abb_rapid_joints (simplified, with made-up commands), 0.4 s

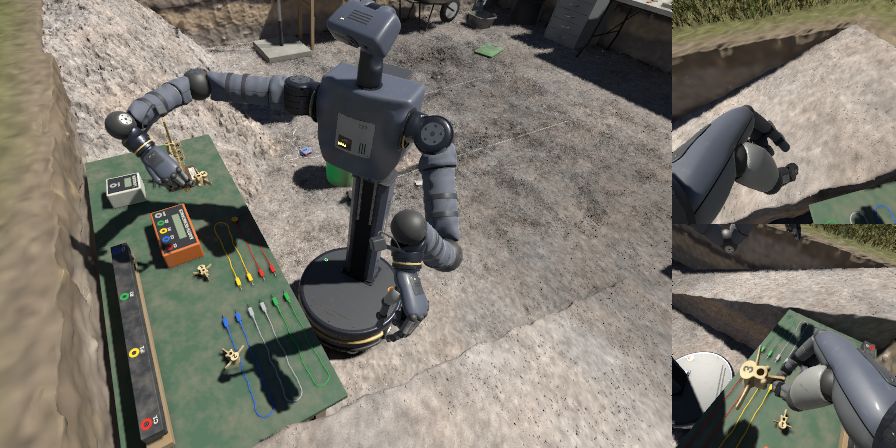R joints 95 69 -91 79 -45 91 134, 467 -354 1126, -40 17 -90, 39 92 0, 0, tips 15 39 124, 16 54 125, 7 45 63, -10 43 56, -22 41 51. L joints 41 28 -9 110 9 -108 78, 608 332 1127, 44 -26 -86, -46 -89 3, 8, tips 15 -30 124, 16 -63 125, 6 -44 74, -10 -40 66, -21 -39 60. Torso joints 761. Base. Camera 992 396 1831, -62 -31 -72, -49 87 4
T_ROB_R: MoveAbsJ [94.7,68.8,-90.5,79.0,-45.0,90.5,134.0], v10, fine, tool0;
T_ROB_R: g_MoveTo 0.0;
T_ROB_R: Set_thumb [15.2,39.3,123.6];
T_ROB_R: Set_index [16.4,53.7,124.9];
T_ROB_R: Set_middle [6.7,44.9,63.1];
T_ROB_R: Set_ring [-9.7,43.5,55.6];
T_ROB_R: Set_little [-22.1,41.4,51.0];
T_ROB_L: MoveAbsJ [41.1,27.6,-8.6,110.4,8.7,-108.2,77.6], v10, fine, tool0;
T_ROB_L: g_MoveTo 8.2;
T_ROB_L: Set_thumb [15.1,-30.3,123.9];
T_ROB_L: Set_index [15.5,-63.2,125.3];
T_ROB_L: Set_middle [6.5,-43.8,74.3];
T_ROB_L: Set_ring [-10.0,-40.5,66.0];
T_ROB_L: Set_little [-21.2,-38.9,59.5];
Set_torso [761.0];
Set_base [0.0,0.0,0.0];

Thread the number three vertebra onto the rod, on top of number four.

T_ROB_R: MoveAbsJ [94.7,72.3,-90.4,80.6,-45.4,88.5,136.4], v40, fine, tool0;
T_ROB_R: g_MoveTo 0.1;
T_ROB_R: Set_thumb [16.3,51.6,119.4];
T_ROB_R: Set_index [18.3,41.6,120.3];
T_ROB_R: Set_middle [6.7,45.0,63.0];
T_ROB_R: Set_ring [-9.8,43.7,55.4];
T_ROB_R: Set_little [-21.6,41.0,51.3];
T_ROB_L: MoveAbsJ [41.1,27.6,-8.6,110.6,8.7,-108.3,77.7], v10, fine, tool0;
T_ROB_L: g_MoveTo 8.1;
T_ROB_L: Set_thumb [15.3,-30.6,123.9];
T_ROB_L: Set_index [15.1,-62.6,125.5];
T_ROB_L: Set_middle [6.4,-43.9,74.4];
T_ROB_L: Set_ring [-10.0,-40.6,66.2];
T_ROB_L: Set_little [-20.9,-38.8,59.4];
